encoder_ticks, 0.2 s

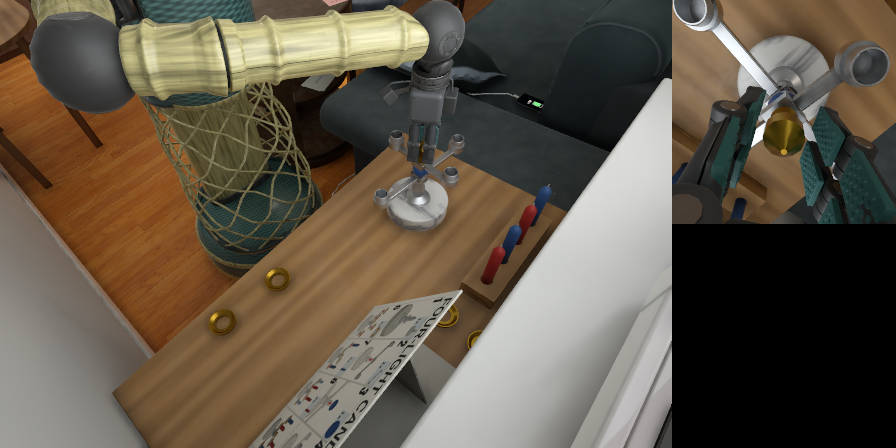R joints 102 12 77 89 102 79 -141, 741 151 198, 0 0 -100, -57 82 0, 40. Torso joints 579. Base. Camera 1131 -318 752, -51 32 -80, 62 78 -9
3211,2185,2920,3058,3210,2952,447,40,579,0,0,2048

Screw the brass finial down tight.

3212,2185,2918,3059,3208,2952,449,20,579,0,0,2048
